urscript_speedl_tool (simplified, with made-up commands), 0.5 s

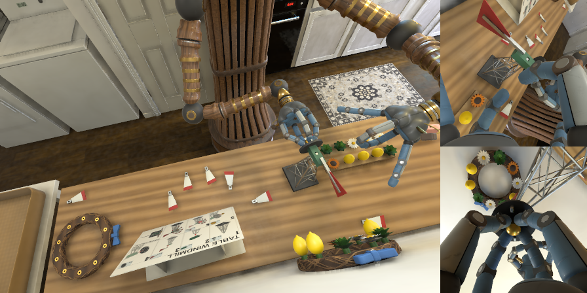R 278 716 384, 26 2 -96, 95 -17 26, 19, tips 0 -19 178, 18 -4 179, 4 19 178, -20 4 178. L 413 642 320, -74 64 -20, -62 -77 -18, 30, tips 0 24 163, 146 0 158, 0 -25 163, -146 0 157. Base. Camera 1754, -8 88 46, 100 9 0

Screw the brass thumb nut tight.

right: speedl(in_tool([-0.001, 0.000, 0.000, 0.01, -0.01, 0.13]), a=5)
right: rq_move(250)
right: set_thumb([0.000, 0.000, 0.000])
right: set_index([0.000, 0.008, 0.001])
right: set_middle([-0.008, 0.001, -0.001])
right: set_ring([0.001, -0.011, -0.001])
left: speedl(in_tool([0.000, 0.000, 0.000, 0.00, 0.00, 0.00]), a=5)
left: rq_move(216)
left: set_thumb([0.000, 0.000, 0.000])
left: set_index([0.000, 0.000, 0.000])
left: set_middle([0.000, 0.000, 0.000])
left: set_ring([0.000, 0.000, 0.000])
set_base([0.000, 0.000, 0.000])
